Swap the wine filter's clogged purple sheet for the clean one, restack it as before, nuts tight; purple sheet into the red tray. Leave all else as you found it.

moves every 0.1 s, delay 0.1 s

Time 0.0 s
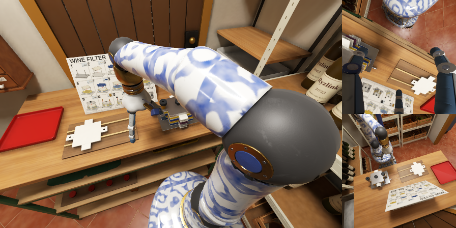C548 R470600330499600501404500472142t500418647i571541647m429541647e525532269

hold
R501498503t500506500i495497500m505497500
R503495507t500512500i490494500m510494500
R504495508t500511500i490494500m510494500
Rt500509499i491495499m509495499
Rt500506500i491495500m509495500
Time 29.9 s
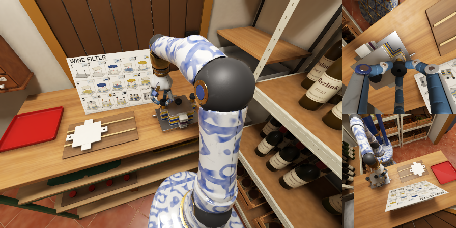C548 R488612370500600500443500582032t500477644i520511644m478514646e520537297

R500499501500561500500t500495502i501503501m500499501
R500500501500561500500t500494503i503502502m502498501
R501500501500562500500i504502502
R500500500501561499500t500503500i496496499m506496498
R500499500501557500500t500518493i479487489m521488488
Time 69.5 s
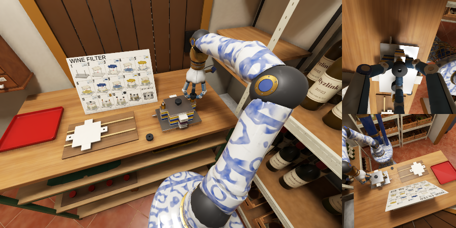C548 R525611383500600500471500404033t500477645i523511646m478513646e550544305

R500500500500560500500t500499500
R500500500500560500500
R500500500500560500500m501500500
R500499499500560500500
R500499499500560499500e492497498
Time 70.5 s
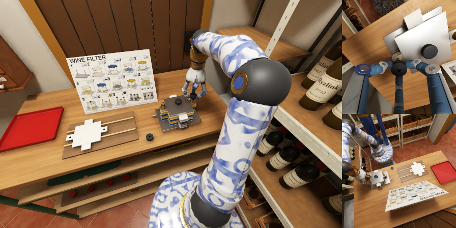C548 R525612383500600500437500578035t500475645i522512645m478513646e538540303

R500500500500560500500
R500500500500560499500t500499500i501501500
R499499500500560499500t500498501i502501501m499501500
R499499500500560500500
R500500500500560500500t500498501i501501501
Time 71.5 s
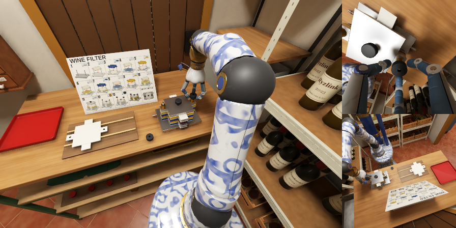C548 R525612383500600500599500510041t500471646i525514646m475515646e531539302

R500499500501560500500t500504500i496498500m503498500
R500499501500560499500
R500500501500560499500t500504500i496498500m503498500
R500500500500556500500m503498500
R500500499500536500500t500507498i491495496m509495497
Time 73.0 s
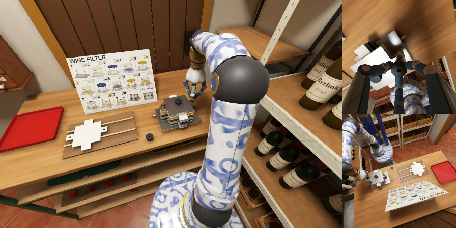C548 R525612383500600500585500448028t500479645i518512645m481511645e530539302

R499499500500439500500
R500499500500440500500t500519490i476483484m525484484
R500499500500440501500
R500499500500440501500
R500499499500440501500e509501500
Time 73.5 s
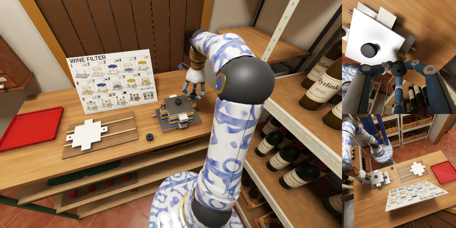C548 R525612383500600500586500550028t500479645i518512645m480511645e532539302

R500499499500440500500
R500499500500440500500
R500499500500439500500
R500499500499440501500i477483485m526486484
R500499500499440500500
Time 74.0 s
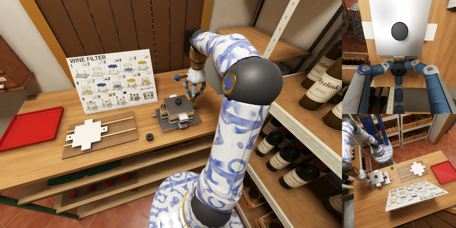C548 R525612383500600501496499600028t500478645i518511645m480511645e536539302

R501499500500440500500
R501499500500439501500e511502501
R501499500500439501500
R501499500500440500500
R500499500500440500500t500520490i476483484m524485485
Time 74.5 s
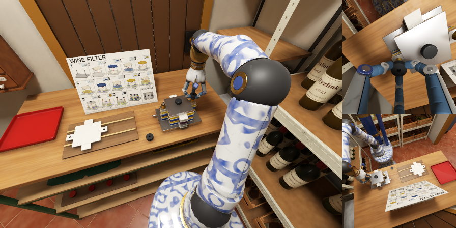C548 R525612383499600500410499544028t500478645i519511646m482512645e541540303

R501499500500440500500e513504504
R501499501500439500500
R501499501500439500500
R500499501500440500500
R500499501500440500500m523484485
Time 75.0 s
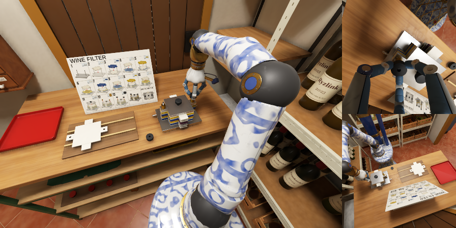C548 R525612383500600500419500441028t500478645i519511646m482512645e547543305

R500499501500440500500t500515493i482487489m517488489
R500499501500440500500t500505498i493495497m506496497e517509506
R500499501500448501500t500499500i501500500m500501500
R500499501500487501500t500499500i501500500m499501500
R500499501500531500500t500498500i502500500
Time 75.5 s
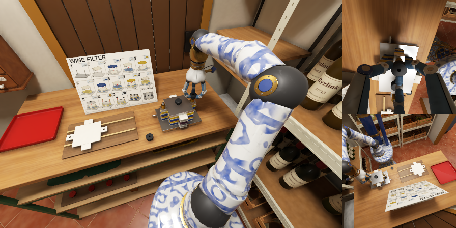C548 R525611383500600500502500400031t500477645i520512646m479513646e553546306

R500500501500555499500t500498500i502500500m499500500
R500500500500560499500t500498500
R500500499500561500500
R500499499500560500500
R500500500500560500500
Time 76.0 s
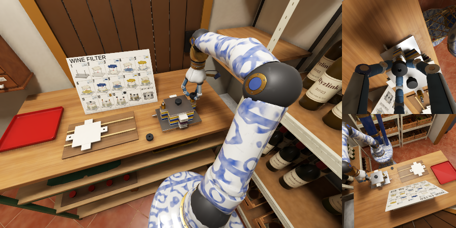C548 R525611383500600500419500442036t500475645i523512646m478514646e545542304

R500500500500560499500i500501500
R500500500500560499500t500499500i501501500m498500500
R500499500500560499500e492497498
R500500499500560500500t500498501m498501500
R500500499500560500500t500498501i501501500m498501501
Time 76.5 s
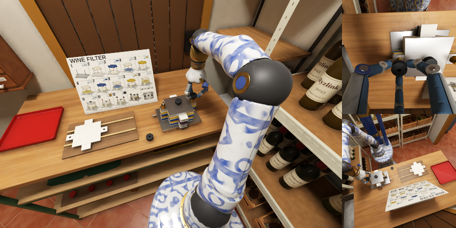C548 R526611383500600500410500544038t500474645i524513646m477514646e540540303

R499499500500560500500t500498501
R499499500500560499500i501501500
R500500500500560499500
R500500500500560500500
R500500500501560500500
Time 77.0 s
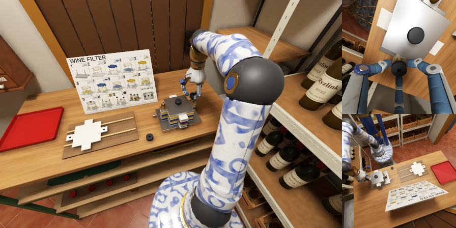C548 R525611383500600500496500600041t500472646i525514646m475515647e535539303

R500500500500560499500e496499499
R500500500500561499500
R500500500500560500500
R499499500500560500500
R499499500500560500500
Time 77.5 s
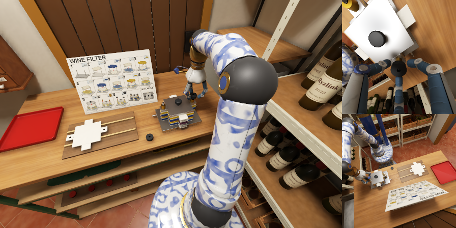C548 R525612383500600500586500550041t500472646i525514646m475515647e532539302

R501500501500560499500
R500500500500560499500t500503500i498499500m503498500
R500500500500560499500t500505500i496498500m504497500
R500500500501559500500m504497500
R500499500501560500500t500503500i496498500m503498500e498500499
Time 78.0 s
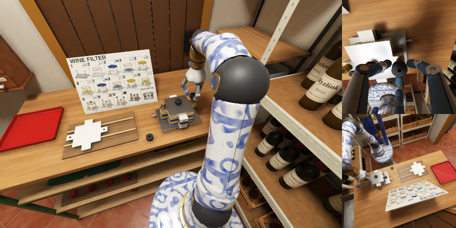C548 R525612383500600500585500448035t500475647i523513646m478513647e529539302

R500499500500556499500t500503499i496498499m505497498
R500500501500536499500t500509496i488493494m514492493
R500500500500515500500t500516492i481489489m521488488
Rt500513494i483491491m517490491
Rt500510495i485493493m513491493
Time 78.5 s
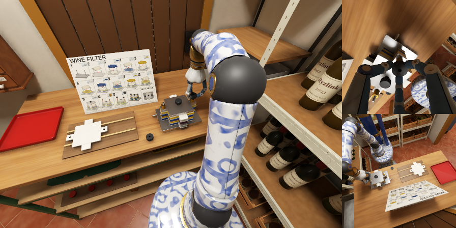C548 R525611383500600500536500407029t500478645i520511645m481511646e528539302

R500499500500495500500t500512495i484492492m515490492
R500499500500476500500i483492492m516490492
R500499500500454500500t500513494i483491491m517490491
R500499500500442500500t500514494i482489490m519491490
R500499500500440500500t500516493i481487489m522490489
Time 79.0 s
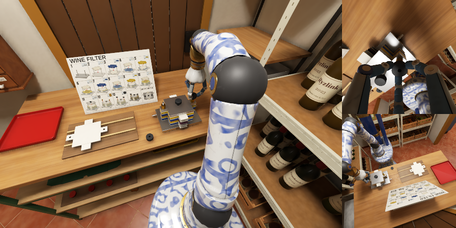C548 R525611383500600500572500431029t500478645i519512645m480510646e529539302

R500499500500440501500t500518491i479486487m525489486
R501499500500440501500i478485486
R501499500500439500500i479485487
R501499500500440500500t500517492m525490487e509500500
R501499500500440501500
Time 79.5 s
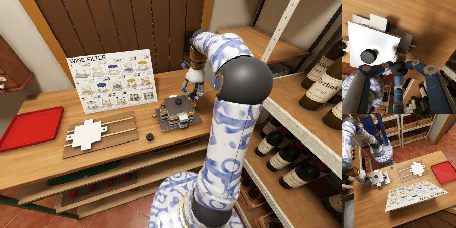C548 R525611383500600500595500531028t500479645i519512645m480510646e532539302

R501499500500440501500
R500499501500439500500i480486488m524491488
R500499501500439500500
R500499501500439501500t500516492i481487489m523492488
R500499501500440501500
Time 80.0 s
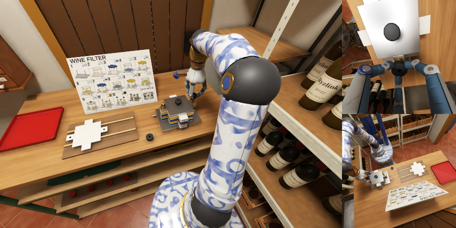C548 R525612382500600500518500598028t500478646i519511645m481510646e535539302

R500499501500440500500m522493489
R500499501500440500500i481488489e511503502
R500499501500439500500
R500499501500439501500
R499499500500440501500
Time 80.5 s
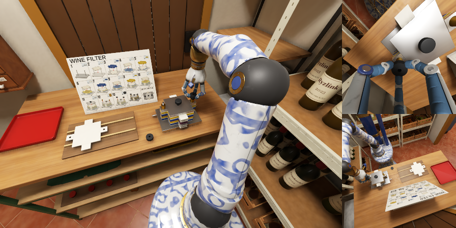C548 R526611383500600501421500562028t500478645i520511645m481511646e540540303

R499499500499440500500i479487488
R499499500500440500500t500517492m522491488
R499499500500440500500e513505503
R500499500500440500500
R500499500499439500500
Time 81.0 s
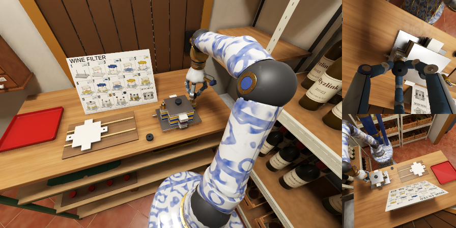C548 R525611383500600500408500461028t500478645i520511645m481511646e545542304

R500499500500440501500
R500499500500440501500t500513495i484490492m517493492
R500499500500440500500t500504499i494496498m506498498
R500499500500448500500t500499500i501500500m499500500
R500499500500488500500t500499500i501500500m499500500
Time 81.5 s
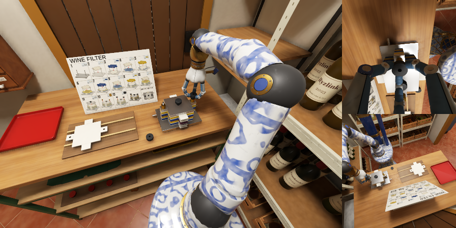C548 R525611383500600500490500400030t500478646i521512646m480511646e552545306

R500500500500531500500t500498499i502500499m499501499e494497498
R500500500500556500500t500498499i502501499m499501499
R501500499500561500500t500497500i502502500
R500500499500561499500t500498500m499500500
R500500500500560499500i500501500
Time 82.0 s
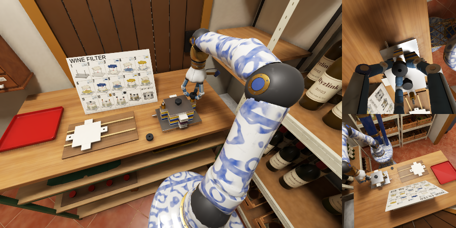C548 R526611383500600500432500426036t500475645i524513646m478513646e546542304

R500499500500560500500t500499501m498501501
R500499500500561500500t500498501i501501501
R500500499500561500500t500498501m498502501
R500500500500561499500t500498500e493497498
R500500500500561499500m499501500
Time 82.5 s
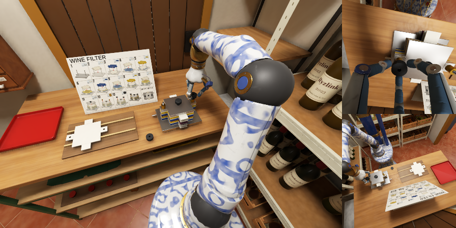C548 R525611383500600500403500526040t500472646i525514647m476514647e540540303

R500500500500561500500t500499500
R500500499500561500500
R500499499500560500500
R500500500500561499500
R499500500500561499500t500502500i497498500m502498500
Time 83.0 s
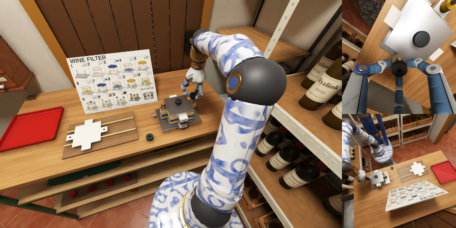C548 R525611383500600500478500598042t500471646i525514647m475515646e536539302

R500500500500561500500t500504500i496497500m504497500
R500499500500560500500i495497500
R500499500500561499500t500504500m504498500
R499500500500557499500t500503499i495497498m505497498e497500500
R500500500501537500500t500511495i484491492m516491492
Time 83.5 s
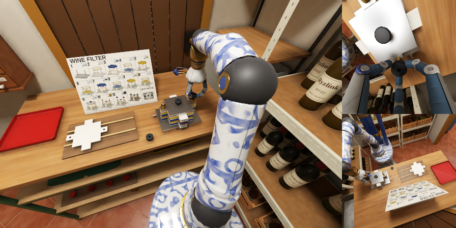C548 R525611383500600500577500564033t500475646i521512647m479512647e532539302

Rt500519490i474486484m525485484
R500499500500502500500t500517492i476488486m523486486
Rt500512495i481492490m518489490
Rt500513495i480492490m519488490
R500499499500496500500
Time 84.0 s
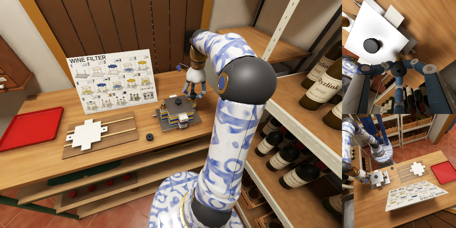C548 R525611383500600500589500546028t500478645i520509646m481512646e532539302

R500499499500476500500
R500498499500454500500
R501498499500442500500t500514493i479490488m521488488
R501498499500439501500t500515492i478489487m523487486
R501497500500439501500t500517492i476488486m525486485
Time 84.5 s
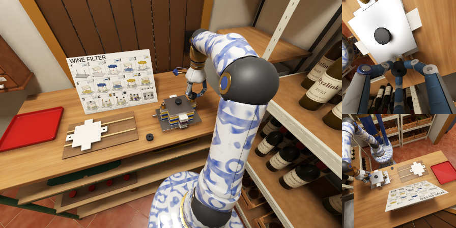C548 R525611383500600500542500591028t500478645i519510646m480511646e534539302

R501497500500439500500t500516492i476489486
R501497500500439500500t500517492e510502501
R501497500500439500500
R501497501500440501500
R501497501500439501500
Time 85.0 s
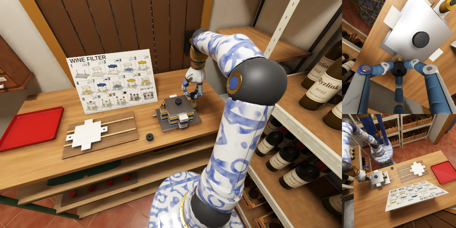C548 R525611382500600500439500580028t500478645i519509646m481511646e539540302

R501497501500439501500t500516492m524487486
R501497501500439500500
R501497501500439500500e512503503
R500497501500439500500
R500500501500439501500
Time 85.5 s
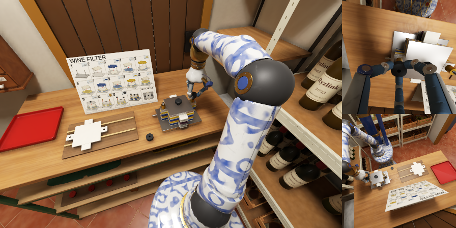C548 R526611383500600500402500483028t500479645i519509646m481512646e544541304

R499500501500439501500t500516492i475489485m525485485
R500500501500439501500
R500500501500439500500e515507504
R499500500500439500500
R499500500500444501500
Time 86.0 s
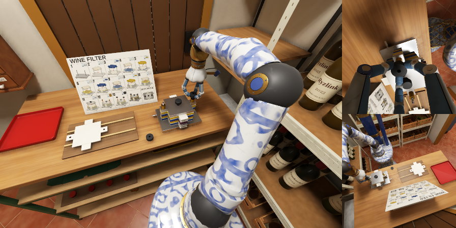C548 R525611383500600500471500404028t500479645i519509645m481512646e551544306

R500500500500464501500
hold
Rt500515493i477491487m523487486
R499499500500500500500t500511495i482494491m519489490
hold
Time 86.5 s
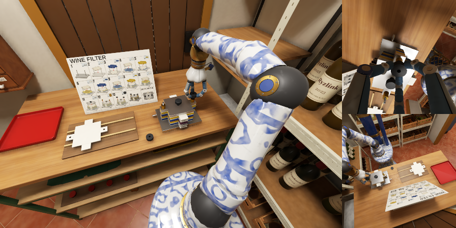C548 R525610383500600500513500401028t500479645i519510645m480512646e553546306

Ri481493491
R500494500i480493490
R500485500
R505478501500504500500
R514476503500509500500
R530481506500514500500
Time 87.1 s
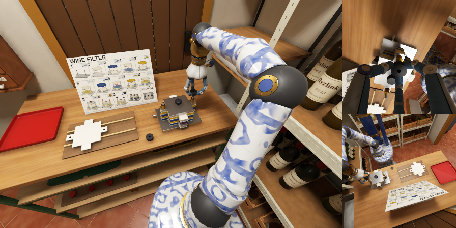C548 R527604383500600500510500400028t500478645i519510645m480512646e552545306

R544489509500519500500t500512495i481492490m520489489
R549504510500521500500i480492490m521489489
R546519509500522499500
R535534506500522499500t500513494i479491489m522488488e515509503
R523546504500522499500
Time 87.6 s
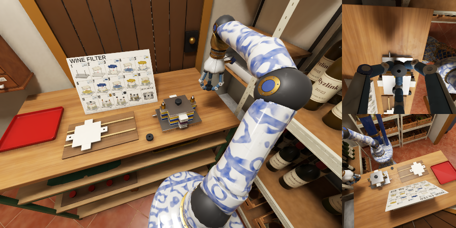C548 R548605388499600500475500403028t500478645i519510645m480512646e558548307

R514552503500522499500t500515493i477490487m525487486
R508554502500522500500t500518492i474489485m527486483
R505553501501521500500
R503551500501520500500t500517492
R501540499500514499500t500516492i475489485m525486484
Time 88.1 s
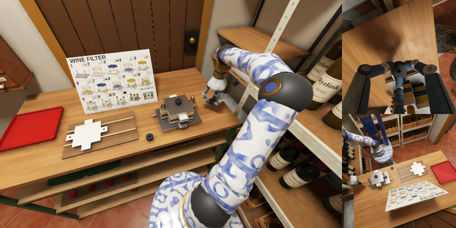C548 R554632389499600500440500420027t500479645i519510645m481512646e562552310

R500527500500507499500t500514493i478491488m523487487
R500514500t500506497i489496495m511494495
Rt500499500i500500501m500500501
Ri501501500m499501500
R500500500t500499500i501501500m499501500
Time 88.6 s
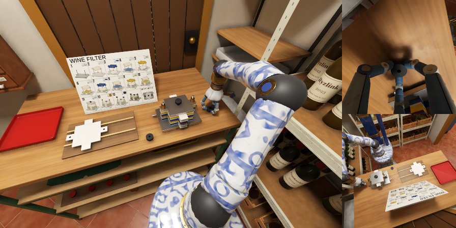C548 R554643389500600500432500427030t500478645i520510646m479513647e562554312

Rt500498500i501501499m499501499
Rt500496500i503502500m498501500
Ri503502500m497502500
Rt500498500i503502500m498501500
Rt500498501i502502500m498501500
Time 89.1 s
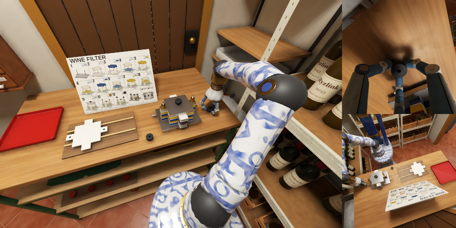C548 R554643389500600500432500426038t500474645i523512646m476515646e563554312

R500501500t500498501i502502500
Rt500497501m498500500
Ri501501501
hold
hold
R500487500500501500500
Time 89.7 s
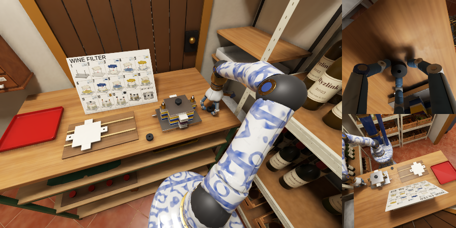C548 R554643389500600500432500426044t500470646i526515647m474515646e563554313

R500473500500504500500t500502500i498499500m502499500
R498459499500512500500t500504499i493496498m506497499
R497451499500520500500t500501500i499499499m501499500
R493446499500524500500t500505499i492496497m507496498
R488446498500526500500t500499501i502502501m499501501
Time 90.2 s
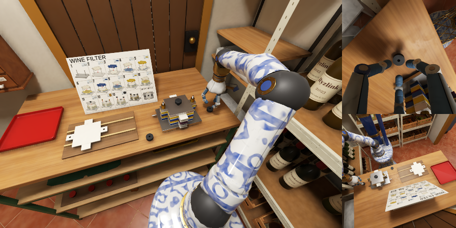C548 R553625389500600500419500442037t500473646i522513646m477513646e556548308

R478452496500526500500
R467462494500526500500e481489494
R456478492499526500500
R450492491499525500500i501500500
R454499491500521500500m499500500
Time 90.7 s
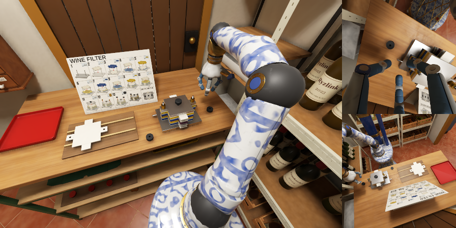C548 R537606386500600500401500485039t500472647i524514647m477514647e545542304

R465500493500516500500
R482500496500509501500
R493500499500504501500
hold
hold
